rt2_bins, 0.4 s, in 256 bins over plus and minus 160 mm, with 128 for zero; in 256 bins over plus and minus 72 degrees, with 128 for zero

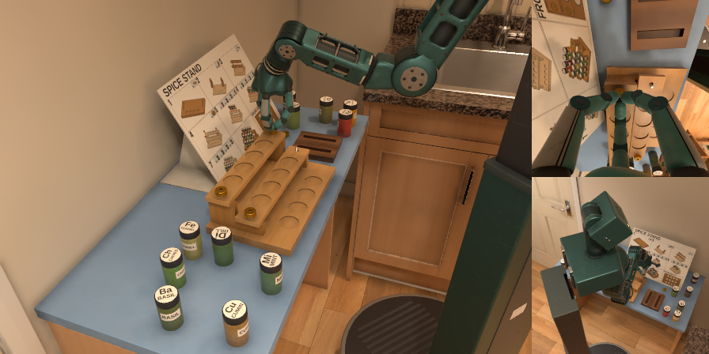R 399 306 131, 0 1 -100, -99 -15 0, 7, tips 0 -12 152, 9 5 152, -10 6 152. Base. Camera -497 797 680, 73 -38 -57, -48 -88 -3

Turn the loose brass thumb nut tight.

0 129 128 129 127 128 47 241 128 128 128 128 128 128 127 128 128 128 128 128
